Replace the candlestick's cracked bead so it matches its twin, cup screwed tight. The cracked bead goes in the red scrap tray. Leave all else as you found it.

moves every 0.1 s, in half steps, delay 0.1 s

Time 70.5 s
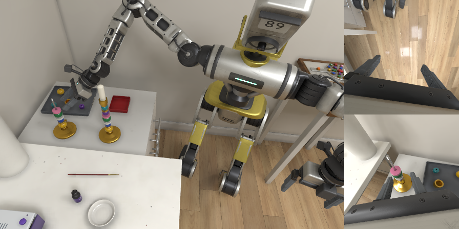C547 R403669410431564465454499589046e473588475 L612653316500600500592500462110e680609337

R471510478
R481508488
R489504495
hold
hold
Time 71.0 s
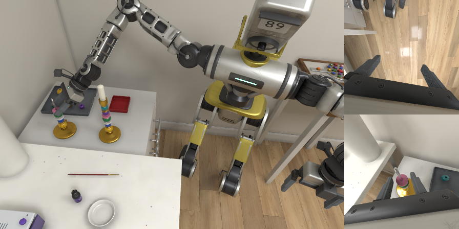C547 R398671405434564462450500587046e469591470 L612653316500600500592500462110e680609337

hold
R500500500502500501473
hold
hold
hold
hold
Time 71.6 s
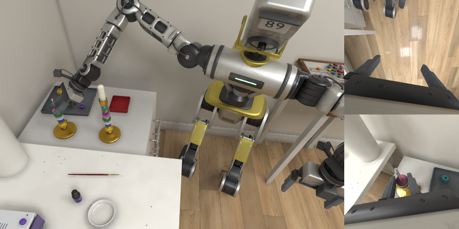C547 R398671404434564462450500587030e468591470 L612653316500600500592500462110e680609337

hold
R500488500
R500474500
R499450502
R499430502
R499420502
R499426502
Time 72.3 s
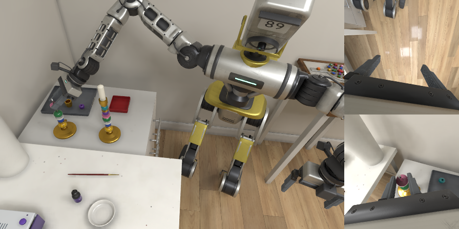C547 R398661405434564462450500587030e472582468 L612653316500600500592500462110e680609337

R500448508500502500500
R502474520500504500500
R507512538500506500500
R509540553500510500500
R511560566500514500500e498562573
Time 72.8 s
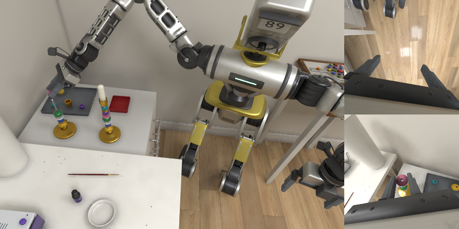C547 R398651409433564464452499588030e478571466 L612653316500600500592500462110e680609337

R512566575500514500500e505564573
R516570578500514500500e508558561
R516570578500516500500
R514568578500516500500
R513568579500516500500
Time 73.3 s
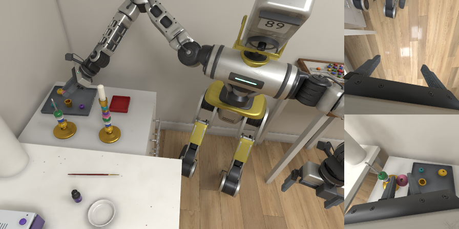C547 R401666426429564471462500593030e479587483 L612653316500600500592500462110e680609337

R514568582500516500500
R515570580501516498500
R512574575501514498500
R511576564500512500500e507560523
R508570542500508500500e503554516
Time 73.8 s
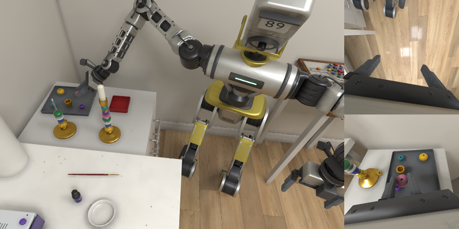C547 R405685447426564481476500597030e483599492 L612653316500600500592500462110e680609337

R506560521e496544505
R502544507503502499500e490532497
R501526503e491520495
R502512501
hold
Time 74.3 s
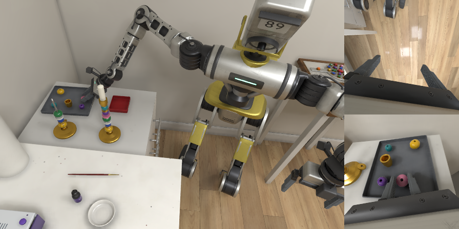C547 R406700455425564486481500598030e482610494 L612653316500600500592500462110e680609337

hold
hold
R500500500500500500516
hold
hold
